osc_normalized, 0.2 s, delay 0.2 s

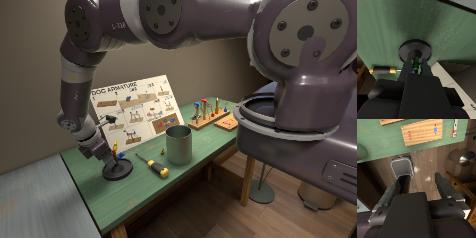R 332 -323 350, 0 0 -100, 0 -100 0, 94. L 544 306 65, 14 -30 -94, 99 6 12, 26. Base. Camera -14 450 466, 68 -59 -43, -67 -74 -4

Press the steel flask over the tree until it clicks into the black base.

[0.000, 0.000, 0.000, 0.000, 0.000, 0.000, -1.00, -0.039, 0.025, 0.150, 0.027, 0.014, -0.013, 0.44, 0.000, 0.000, 0.000]
